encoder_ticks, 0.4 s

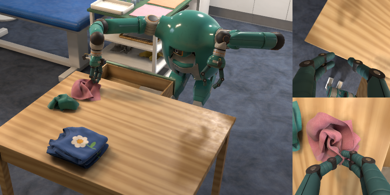R joints 114 72 -61 80 -93 94 30, 648 -302 840, 18 0 -98, -98 -8 -18, 0, tips 0 -6 143, 12 8 145, -12 6 145. L joints 149 101 -92 122 -83 80 -14, 512 291 921, 41 -4 -91, 34 -92 20, 30, tips 0 24 145, 12 -23 147, -12 -23 147. Torso joints 273. Base. Camera 2229 759 1978, -76 -36 -55, -44 90 2
3344,2872,1352,2960,996,3112,2384,0,0,-6,143,12,8,145,-12,6,145,3744,3196,999,3442,1101,2960,1888,30,0,24,145,12,-23,147,-12,-23,147,273,0,0,2048

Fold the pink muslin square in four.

3420,2857,1368,2914,1001,3188,2369,0,0,3,139,12,0,142,-12,-2,142,3717,3223,1007,3395,1181,2888,1940,33,0,26,145,12,-25,147,-12,-25,147,273,0,0,2048
